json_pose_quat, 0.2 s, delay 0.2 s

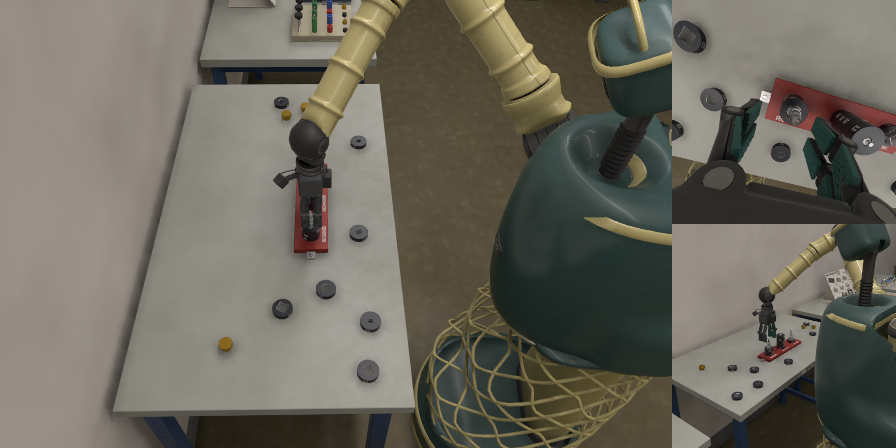R 635 -109 134, 0 1 -100, 10 -100 -1, 66. Base. Camera 509 769 1153, 5 -64 -77, -100 -8 1
{"arm": {"position": [0.635, -0.109, 0.134], "rotation": [0.006, -0.999, -0.049, -0.002], "gripper": 0.066}, "base": [0.000, 0.000, 0.000]}

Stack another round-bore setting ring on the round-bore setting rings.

{"arm": {"position": [0.606, -0.024, 0.117], "rotation": [0.004, -0.999, -0.049, 0.001]}, "base": [0.000, 0.000, -0.001]}
